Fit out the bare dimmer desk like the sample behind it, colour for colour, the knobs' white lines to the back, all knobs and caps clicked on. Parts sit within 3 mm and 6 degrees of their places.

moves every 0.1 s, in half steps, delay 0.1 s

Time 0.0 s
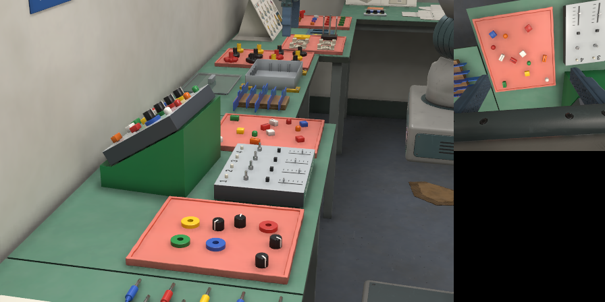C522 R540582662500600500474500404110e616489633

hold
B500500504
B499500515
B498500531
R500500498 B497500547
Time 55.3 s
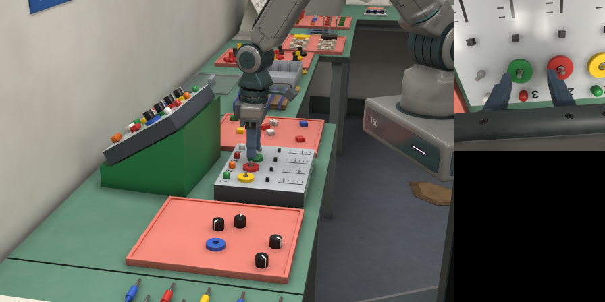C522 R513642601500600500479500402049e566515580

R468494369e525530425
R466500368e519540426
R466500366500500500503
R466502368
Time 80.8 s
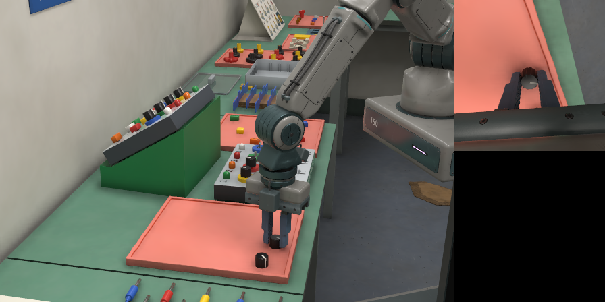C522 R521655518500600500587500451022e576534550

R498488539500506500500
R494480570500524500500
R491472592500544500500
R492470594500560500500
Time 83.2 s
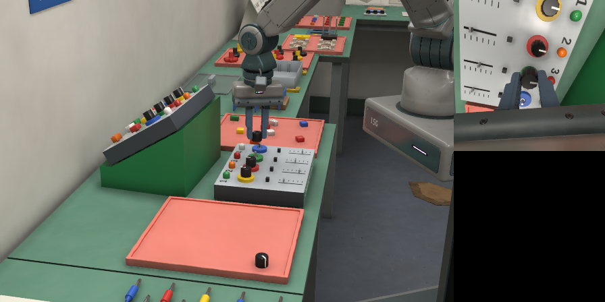C522 R516634607500600500400500493022e571518569

R500542526
R501528506
R500510498
hold
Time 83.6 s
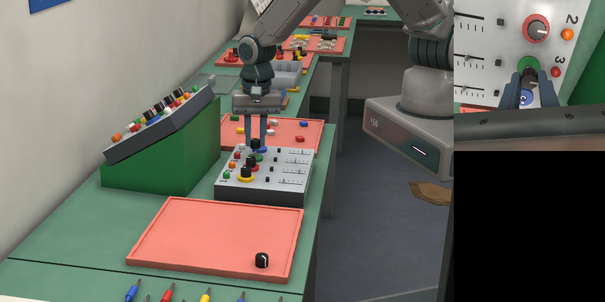C522 R515640610500600500400500496022e566521571

hold
hold
R502506500
R502512502
R502514502
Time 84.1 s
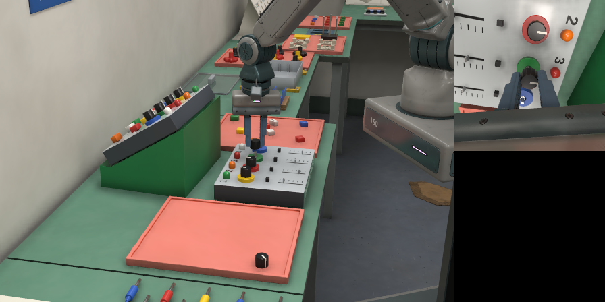C522 R516641609500600500400500495022e566521571

R500512502
R502510500
R500510500
R500506500
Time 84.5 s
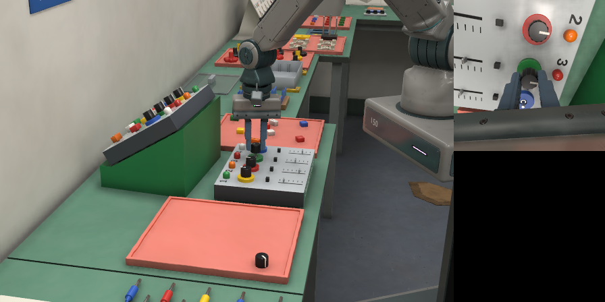C522 R516643610500600500400500496022e565522571

hold
hold
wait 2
R500506500
R500512500
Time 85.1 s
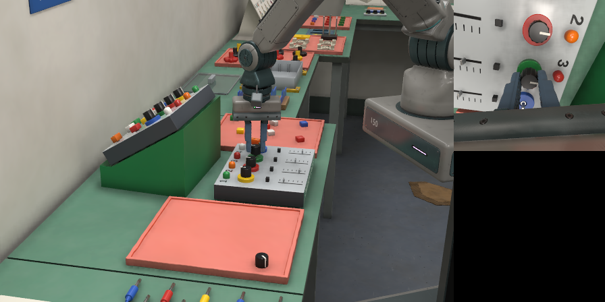C522 R516644610500600500400500495022e564523571

R500522500
R500524500
R500522500
R502520500
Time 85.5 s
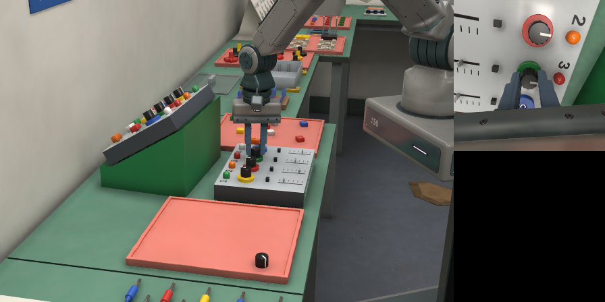C522 R516646610499600500400499495023e563523571

R500508500
R500496500
R500492500
hold
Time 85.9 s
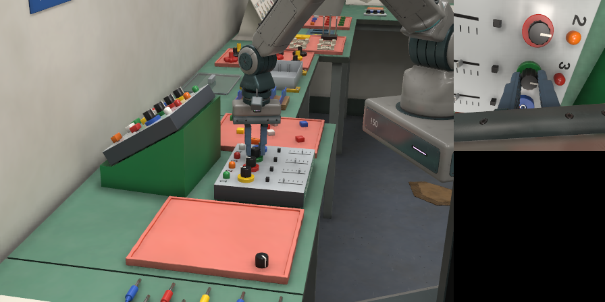C522 R516646610500600500400500495022e563523571

hold
R502492500500500500512
hold
hold
R500500500
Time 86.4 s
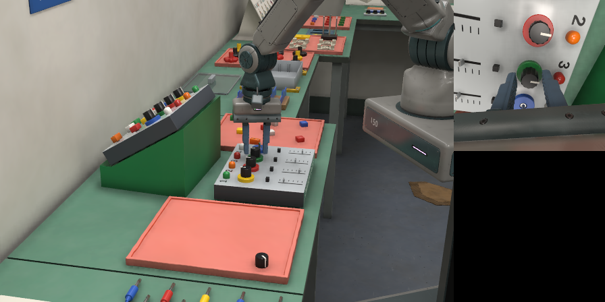C522 R516645610500600500400500495034e564523571

R498500500
R500486498
R501472490
R500464458500496500500e538486472
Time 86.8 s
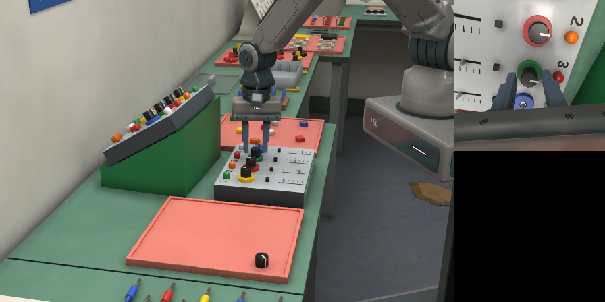C522 R516643609500600500400500495034e564522571

R499468423500488500500
R498480393502470500500
R498494379500454500503
R498504377500440498500
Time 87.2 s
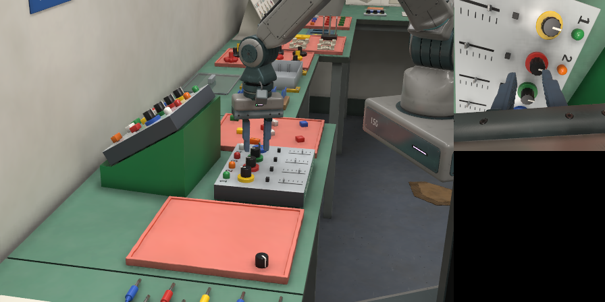C522 R515638590500600500403500477037e575520563

R496508381500436498500
R497510385500432500500e524514468
R497510385498432500503e522516470
R499510385498432500500
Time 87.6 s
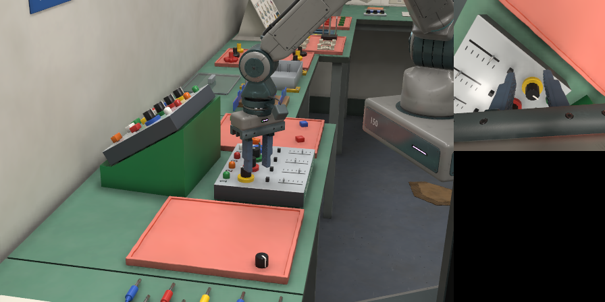C522 R515640566500600500423500436040e580522557

R499508385500434500500
R497508385500432500500
R499508385500432500500
R497510387498432500500
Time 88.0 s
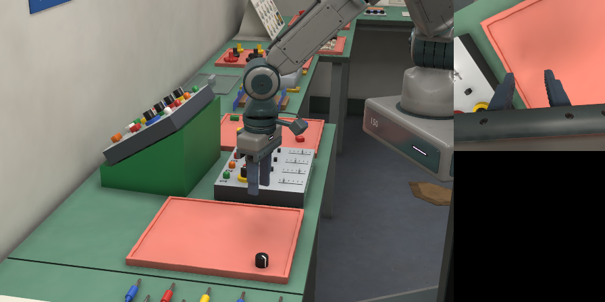C522 R515641546500600501456501410040e582525553

R497508385498434500500e500534474
R497510383500434500500e498542470
R498510379500438500500e495550468
R498512381498450500500e492554471
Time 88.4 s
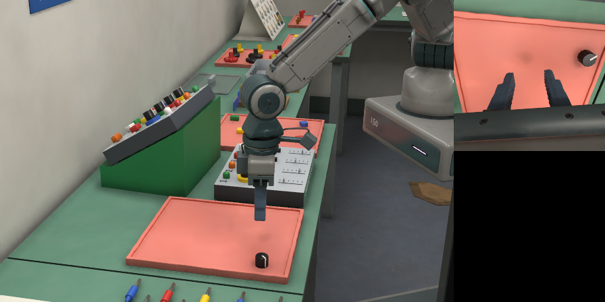C522 R514643519500600501506501400040e582535546

R498516391498466500500e492560471
R498520419498482500500
R499520452
R497512482
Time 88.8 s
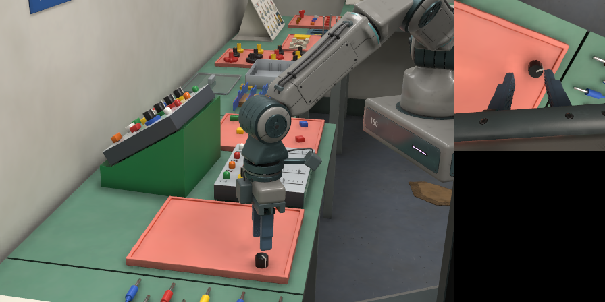C522 R514647502500600500523500403040e580545542

R499504496
hold
hold
hold
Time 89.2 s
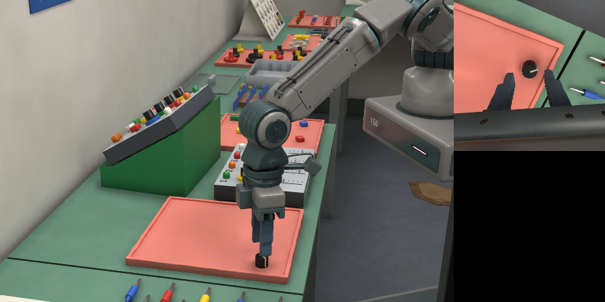C522 R514647502500600500522500402040e580546541

R500514500
R500526500500498500500
R502534502
R500530500
R500522500
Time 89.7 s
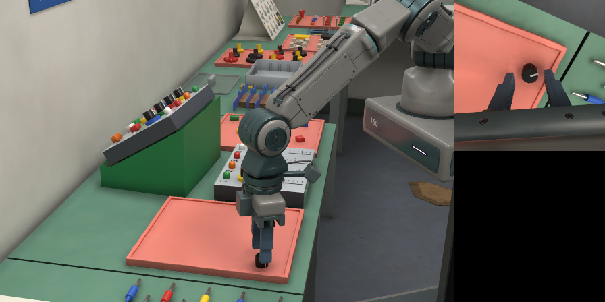C522 R514652502500600500523500403040e579549541

R500514500500500500460
hold
hold
hold
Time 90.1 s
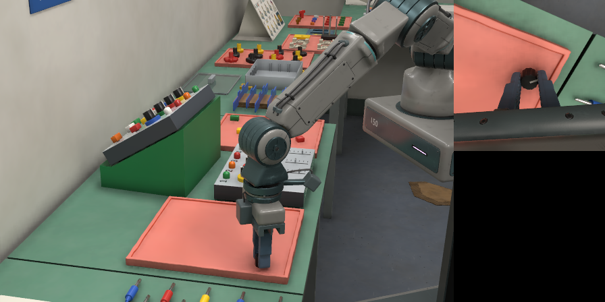C522 R514655502500600500523500403022e578550540

R500498500
R500484502
R500468512500502500500
R501452546500506500500
R502450585500514500500
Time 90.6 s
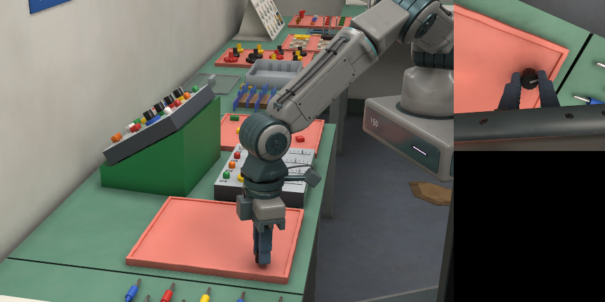C522 R514652502500600500523500403022e579548541

R503458613500532500500e515426532
R504472623502550498500e515438530
R507484618502562498500e512452525
R504486611502568500500
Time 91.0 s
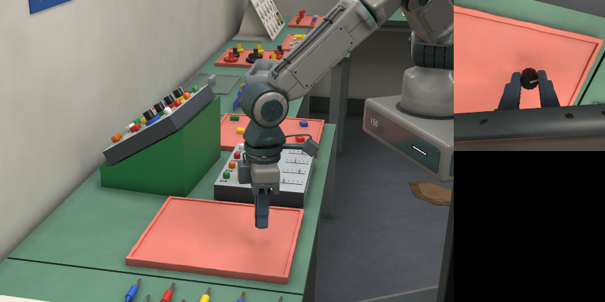C522 R515643525500600500497500400022e582531549

R504488607502570500500
R503488605502570500500
R503488605500570500500
R505488604500570500500
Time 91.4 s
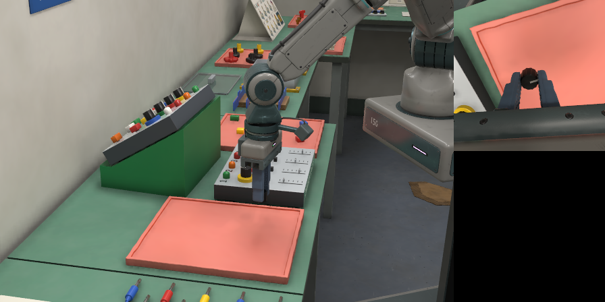C522 R516641547500600500451500413022e583525553

R505488602500570500500e497482519
R503490603502568500500e496486515
R503490603502568500500e490488518
R503488605500570500500e487488520
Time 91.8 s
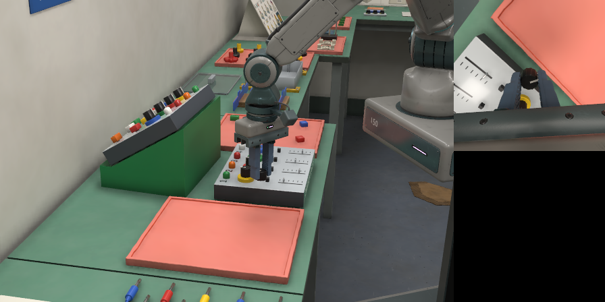C522 R517639567500600500416500446022e581521557

R503488605500570500500
R503488605500570500500
R503488603502570500500
R505488604502568500500
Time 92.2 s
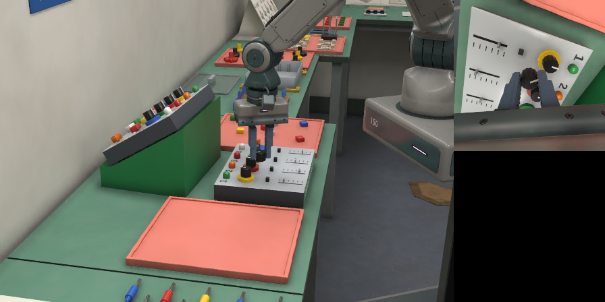C522 R517637588500600500400500493022e577519562

R506490610500566500500e469504523
R506492618500562500500
R504502619500548500500
R504514609502530500500
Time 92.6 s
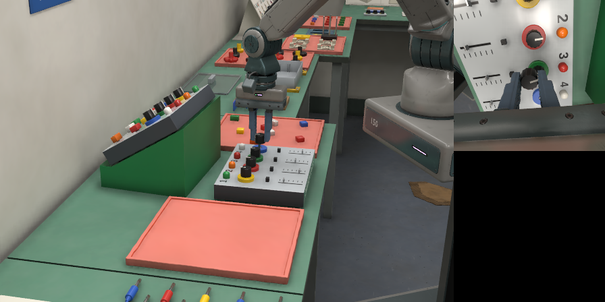C522 R519635611500600500407500537022e569520569

R503526574502514500500
R501530536
R501522508
R500508502
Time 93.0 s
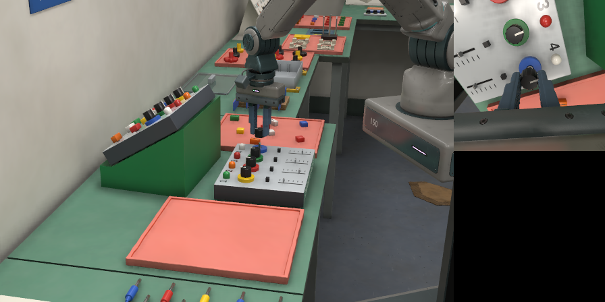C522 R519640624500600500411500546022e562523574

hold
hold
hold
R500506500
R500512502
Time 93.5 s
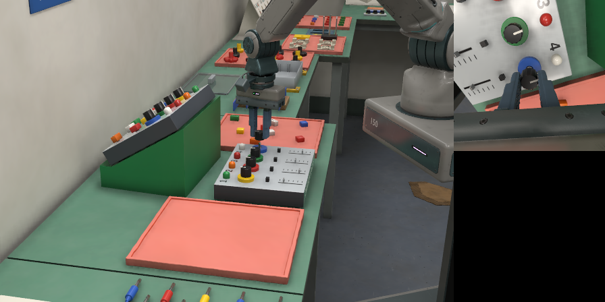C522 R519640624500600500411500546022e562523574

R501514504
R500512502
R502510500
R500510500
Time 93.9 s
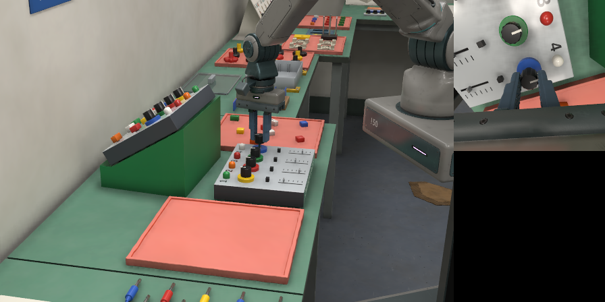C522 R519643624500600500411500546022e560524574

hold
hold
R500500500
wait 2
R500506500
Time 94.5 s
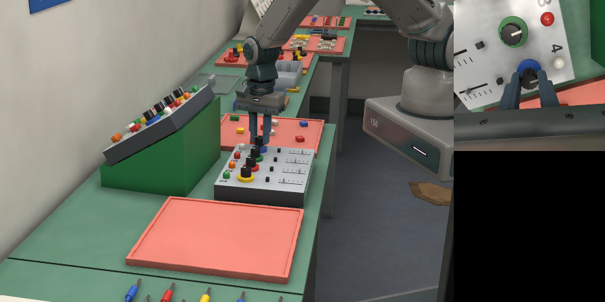C522 R519644624500600500411500546022e560525574

R500512500
R500520500e488514498
R500524502e486516498
R502522502e488514498
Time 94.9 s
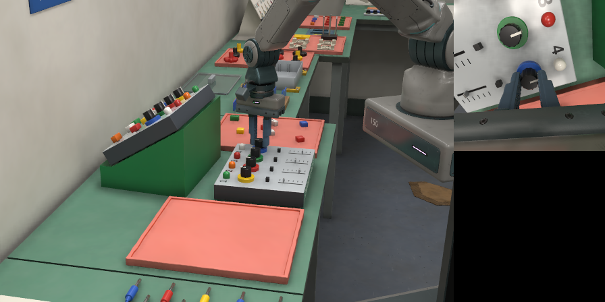C522 R519646624500600500411500546022e558526574

R502518502
R500506500
R500494500
R500492500500500500500
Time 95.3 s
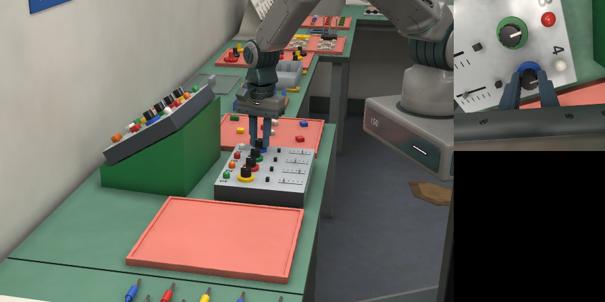C522 R519646624500600500411500546022e558527574

hold
hold
R500492500500500500512
hold
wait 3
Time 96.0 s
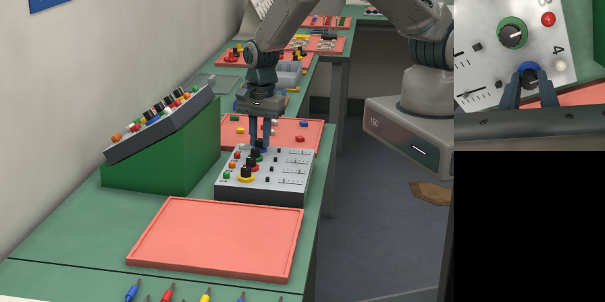C522 R519646624500600500411500546022e558526574

hold
R502498500
R502488502
R505474509
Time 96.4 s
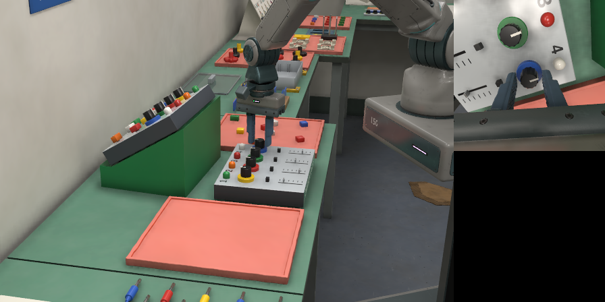C522 R519645624500600500411500546034e559525574

R519466536500496500500
R534470564500492500500
R548484592500480500500
R556498605500468500500e476478580
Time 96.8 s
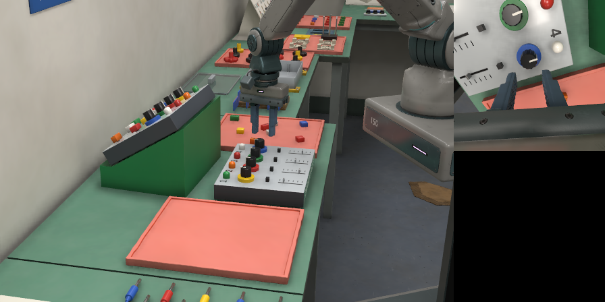C522 R524639633500600500409500542034e560519582

R561510612500458498500e469486592
R561514612500456498500e470490599
R561514612500454498500e473492607
R561514612500454500500e478494610
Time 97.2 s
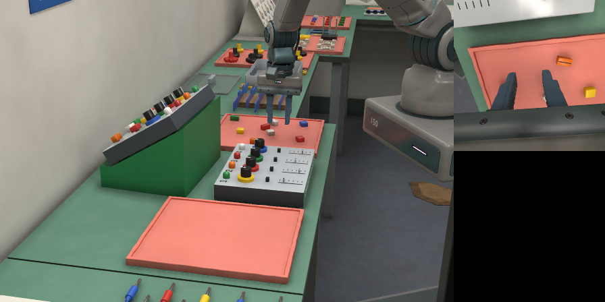C522 R536641655500600500401500516034e554517602

R561514612500454500500
R559516611500456500500
R554518603500464500500
R550520594502474500500
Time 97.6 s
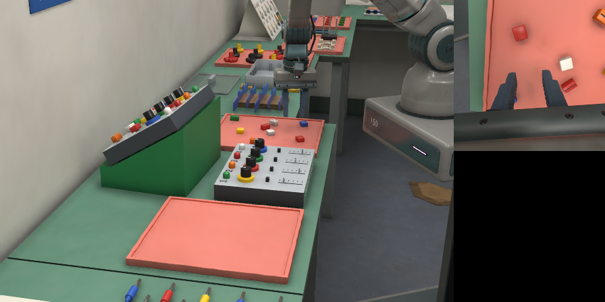C522 R548644678500600500401500485034e551517625

R536522567502486500500
R520520539
R508514515
hold
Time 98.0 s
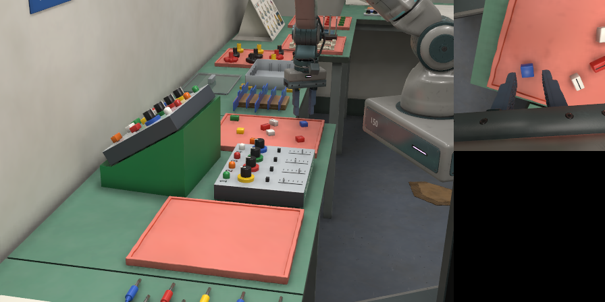C522 R554648690500600500403500476034e550520636

hold
R500498500
hold
hold
R500514500500498500500
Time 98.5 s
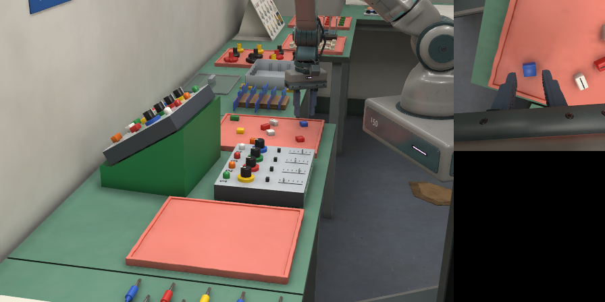C522 R555648690500600500403500476034e550520636

R500526500
R500534500500498498500
R500530500e484524513
R500522500e487518508
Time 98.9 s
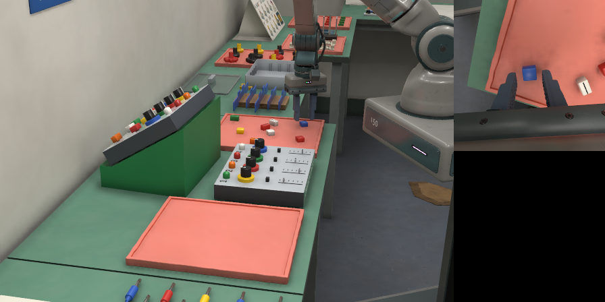C522 R555653690500600500403500475034e548524638

R500512500500500500466e495510507
R500506500e499504504
Re500502502
hold
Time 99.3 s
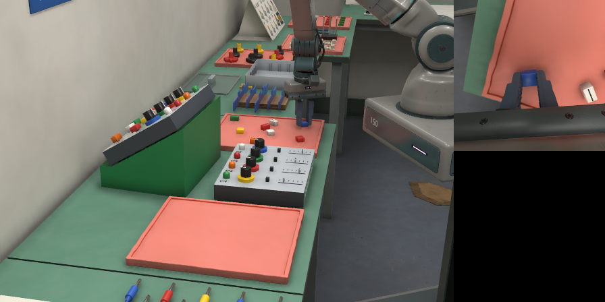C522 R555656690501600500403501475019e547525639

R498498498
R497488492
R493476481
R486468447500496502500
R475468415500490500500
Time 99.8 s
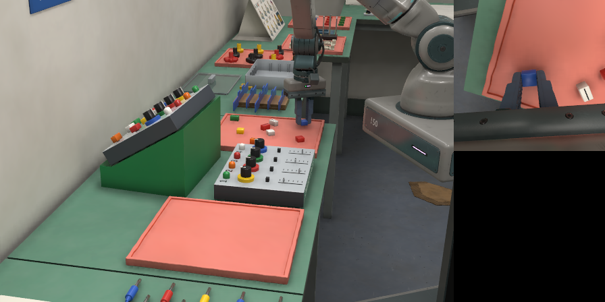C522 R554653688500600500403500475019e549521634

R469474387500480500500e523460408
R466480378500470500500e524466405
R465484376498462500500
R463484376498456500500
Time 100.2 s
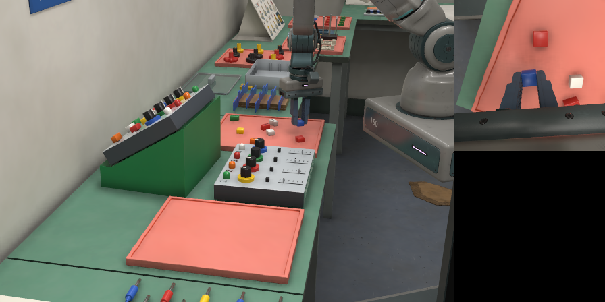C522 R547648665500600501408500460019e554514616

R463484376500454500500
R463484376500456500500
R465484374500456500500
R463484376500456500500
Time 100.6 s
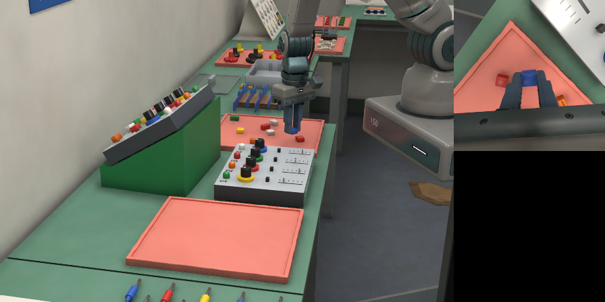C522 R540644640500600500425500434019e563509600

R463484376500456500500e543496419
R463484376498456500500e541500423
R463484374498456500500e542502431
R463484374498456500500
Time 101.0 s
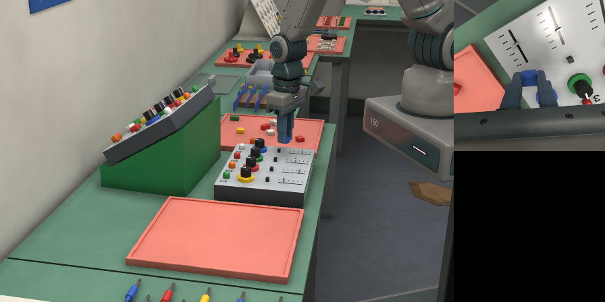C522 R533641615500600500449500414019e571508584

R463486374500458500500
R463490376500464500500
R466500384500476500500
R469514399498486500500
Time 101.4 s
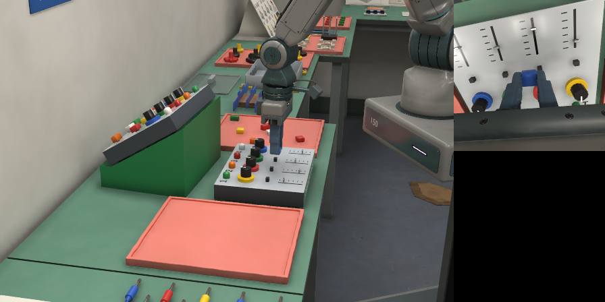C522 R525639590500600501474501403019e578511572

R480526434498492500500
R489530469
R497520492
hold
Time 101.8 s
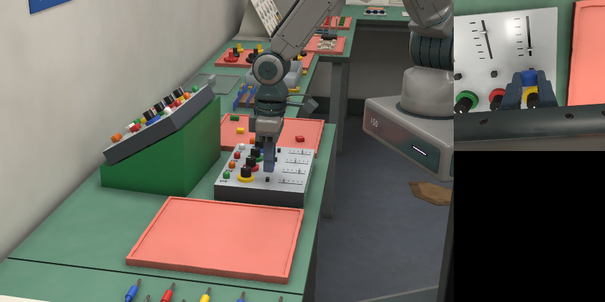C522 R521643578500600500479500402019e576516568

hold
R500500502
hold
R498504500
R496508501
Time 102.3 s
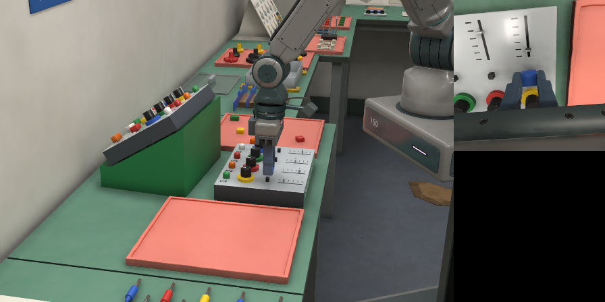C522 R522644578500600500479500402019e575516568

R496510501
R498512500e495510491
R500512498
R500514498
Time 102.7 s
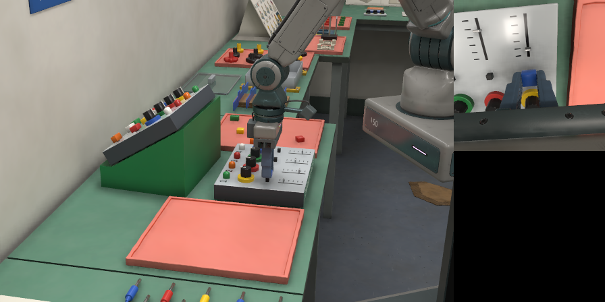C522 R521646578500600500479500402019e574517567

R500518500
R500524502
R500524502
R500524502
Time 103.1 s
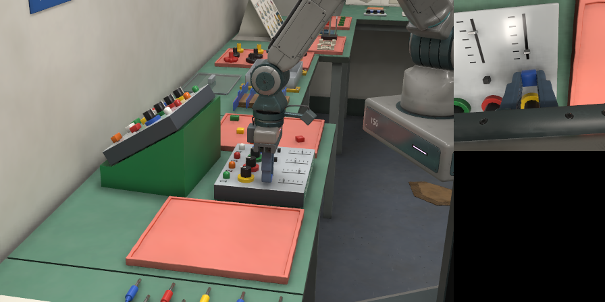C522 R521648578500600500479500402019e573519566

R500518500
R500504500
R500498500
R500496500
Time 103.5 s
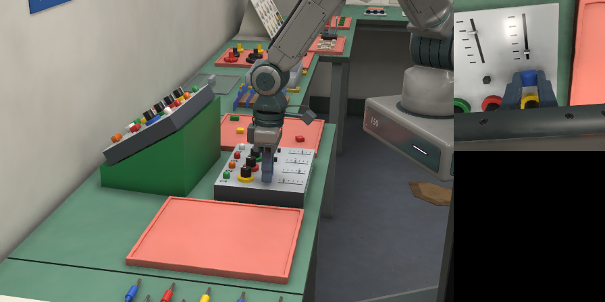C522 R521648578500600500479500402019e573519566

hold
hold
R500496502500500500511
hold
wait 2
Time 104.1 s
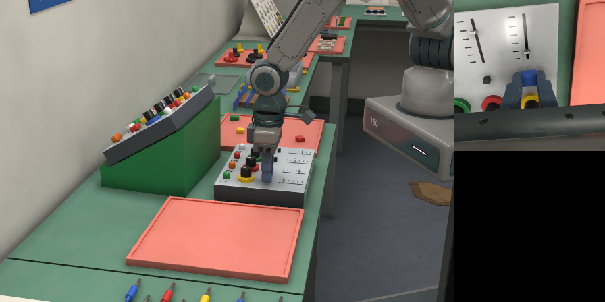C522 R521648578500600500479500402021e573519566

hold
hold
R500494502
R503482510
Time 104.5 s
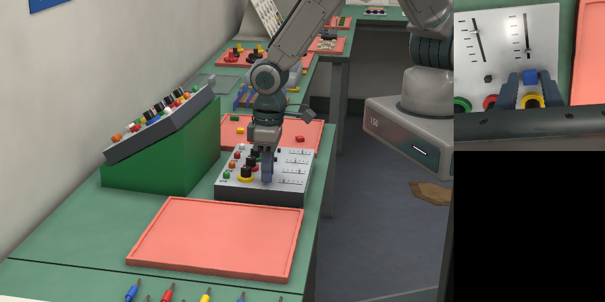C522 R521647578500600500479500402030e573518567

R512474537500498500500
R521476576500494500500
R529482611500488500503
R533490629500482500500
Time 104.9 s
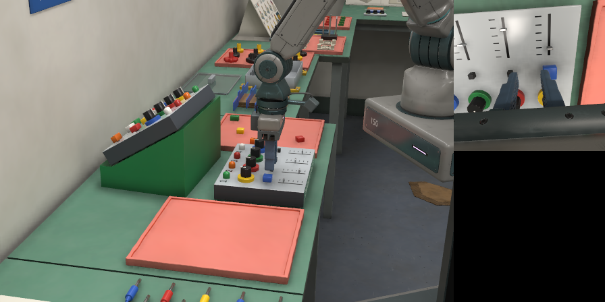C522 R525643591500600500483500401033e573512575

R534494632500478500500e474472587
R530496633500476500500
R522498632500474498503
R516498635500472498500
